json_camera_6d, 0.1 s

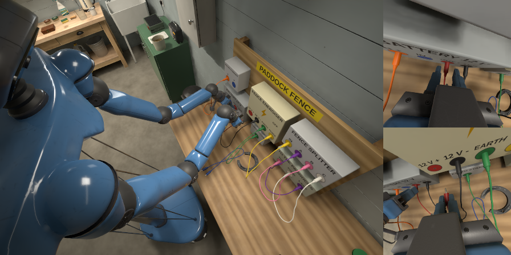R 268 -36 983, 52 14 84, 44 81 -40, 11. L 262 -142 1158, 66 34 67, 38 62 -69, 30. Base. Camera 1024, -15 -54 -83
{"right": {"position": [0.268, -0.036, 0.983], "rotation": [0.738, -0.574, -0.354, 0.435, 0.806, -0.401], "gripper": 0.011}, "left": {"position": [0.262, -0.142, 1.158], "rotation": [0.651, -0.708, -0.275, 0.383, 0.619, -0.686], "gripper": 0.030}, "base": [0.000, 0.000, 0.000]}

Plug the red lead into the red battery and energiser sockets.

{"right": {"position": [0.267, -0.045, 0.989], "rotation": [0.737, -0.576, -0.354, 0.436, 0.806, -0.401], "gripper": 0.000}, "left": {"position": [0.230, -0.144, 1.139], "rotation": [0.630, -0.716, -0.301, 0.378, 0.622, -0.686], "gripper": 0.030}, "base": [0.000, 0.000, 0.000]}
